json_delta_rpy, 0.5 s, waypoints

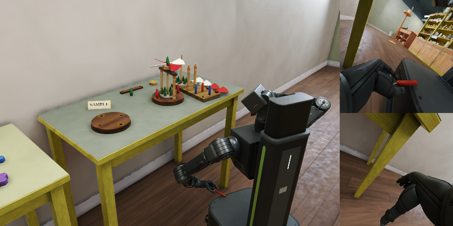R 370 -252 680, 0 0 -100, 99 -10 0, 81, tips 13 -10 103, 18 89 104, 3 90 105, -11 90 102, -24 88 86. L 267 93 255, -88 -34 -33, -36 93 0, 13, tips 13 -21 105, 13 -57 105, 5 -36 62, -8 -34 56, -18 -33 50. Base. Camera -931 929 1521, 83 -35 -44, -39 -92 0

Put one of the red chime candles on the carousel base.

{"right": {"position": {"x": 0.1, "y": 0.1, "z": 0.0}, "rotation": {"roll": 0.0, "pitch": 0.0, "yaw": 0.1}}, "left": {"position": {"x": -0.6, "y": -0.7, "z": 0.3}, "grip": 0.02, "thumb": {"thumb_x": 0.1, "thumb_y": -7.1, "thumb_z": -1.1}, "index": {"index_x": 0.5, "index_y": 5.2, "index_z": -0.5}, "middle": {"middle_x": -0.8, "middle_y": -0.1, "middle_z": -0.2}, "ring": {"ring_x": 0.0, "ring_y": 0.0, "ring_z": -0.9}, "little": {"little_x": 0.1, "little_y": 0.1, "little_z": -0.7}}}
